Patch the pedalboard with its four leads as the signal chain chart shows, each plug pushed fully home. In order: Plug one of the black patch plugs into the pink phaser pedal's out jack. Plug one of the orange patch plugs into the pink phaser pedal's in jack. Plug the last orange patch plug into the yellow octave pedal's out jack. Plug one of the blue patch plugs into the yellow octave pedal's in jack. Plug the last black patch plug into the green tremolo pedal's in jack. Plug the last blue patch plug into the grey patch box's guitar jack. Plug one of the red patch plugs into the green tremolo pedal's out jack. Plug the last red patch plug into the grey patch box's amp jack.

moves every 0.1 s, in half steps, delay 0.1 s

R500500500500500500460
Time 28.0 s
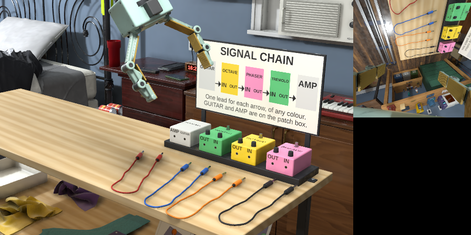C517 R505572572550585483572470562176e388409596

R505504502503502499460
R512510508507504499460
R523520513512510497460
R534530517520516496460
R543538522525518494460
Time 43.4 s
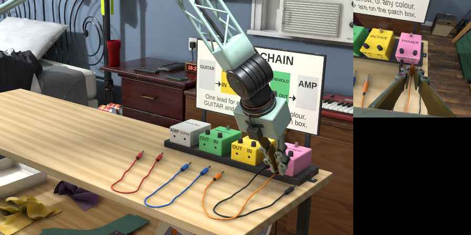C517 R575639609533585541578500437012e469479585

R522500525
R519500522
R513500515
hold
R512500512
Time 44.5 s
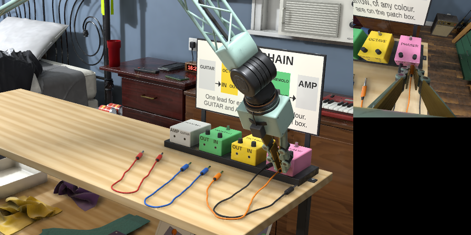C517 R577639612533585541578500437016e469480587

hold
R499500497
R497488497
R492476494
R477462492500498500500
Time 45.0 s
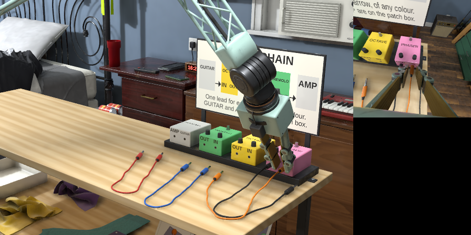C517 R576637611534584542578500437028e469479586

R461454494500494500500
R437462503499490502500
R421474510499486502500
R410484514498484504500
R406490515498484504500
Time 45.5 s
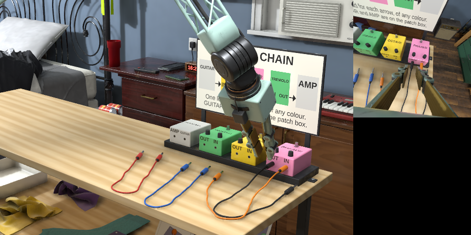C517 R558627612531585543583498444028e459464585

R406496515500484504500
R408500514500484504500
R413500513499484506500
R423504516499484506500
R444512517
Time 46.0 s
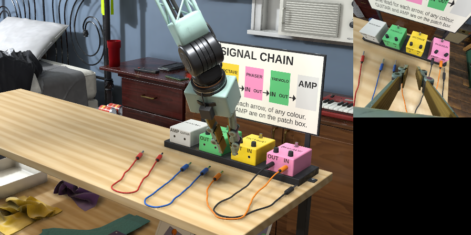C517 R534627615525585546589498455028e451455586

R468520516500494504500
R486520516
R498516510
R502512505
R503506503
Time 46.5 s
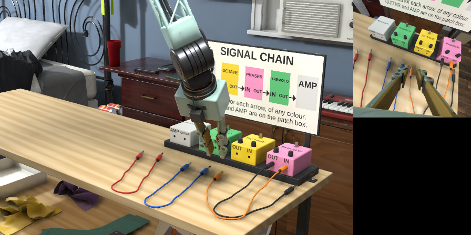C517 R531631619522586546590500457028e453456587

R501502503
hold
hold
hold
R500512500
R501528498
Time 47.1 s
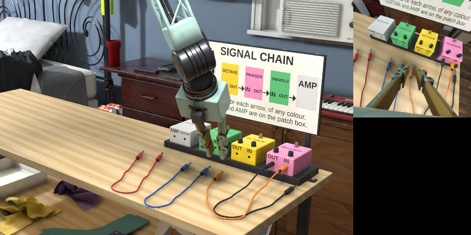C517 R531632619522586546590500457028e454457587

R501548498
R500558500
R500556500
R500544500
R499530497
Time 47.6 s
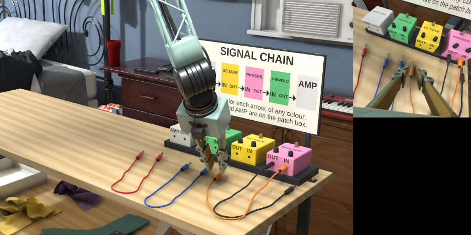C517 R531644619522586547590500457028e460466586

R500522500
R498512499
hold
hold
R500498500500500500472
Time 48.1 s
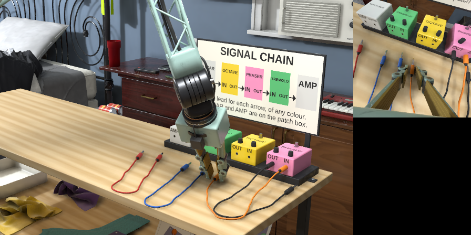C517 R531649619522586547590500457028e463469586

hold
hold
hold
hold
hold
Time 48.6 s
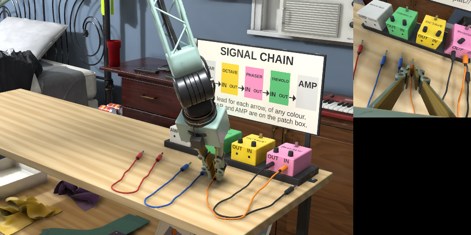C517 R531649619522586547590500457012e462469586

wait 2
R502488501500502500500
R502476501500506500500
R505464509500514500500
R509462519500518500500
R514468528497522501500
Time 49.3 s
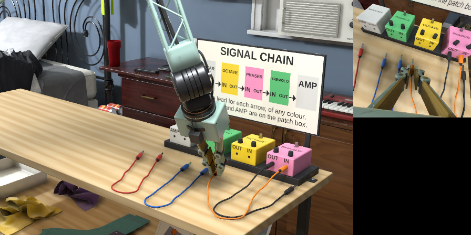C517 R532643620526585545587500450012e459463589

R515480531497522501500
R514490526500518500500
R511494518501512498500
R512496517501506498500
R513498519
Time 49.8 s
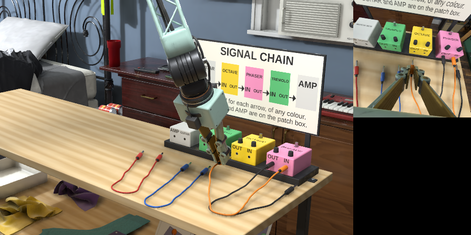C517 R535639626532586540578500437012e457460596

R510498516
R510500511
R507500508
R505500504
hold
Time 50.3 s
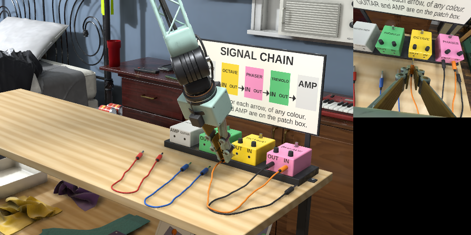C517 R538639630532586540578500437012e457461599

hold
hold
R505498504
R507498508
R508498510
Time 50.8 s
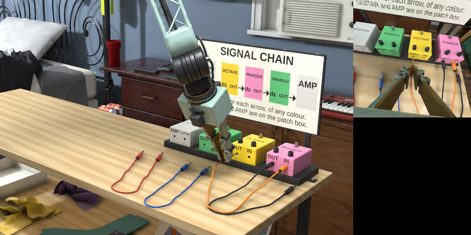C517 R538638631532586540578500437012e457461599

R509498513500502500500
R512500517
R516500518
R516498518501500498500
R516498518
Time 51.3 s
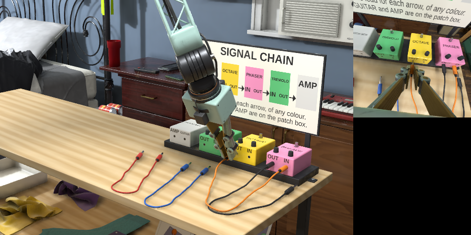C517 R541638635532586539577500437012e458462602

R518500519
R520498520
R518498519
R515498516
hold
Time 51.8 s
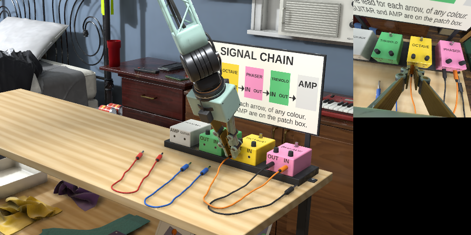C517 R544638638532586539577500437012e459462604

hold
R505498502
R503498499503500497516
R501498498
hold
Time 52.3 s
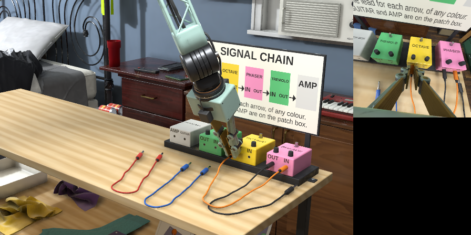C517 R544638638532586539577500437018e459462604

hold
R500498500
R497488497
R493476492
R480464486500496500500
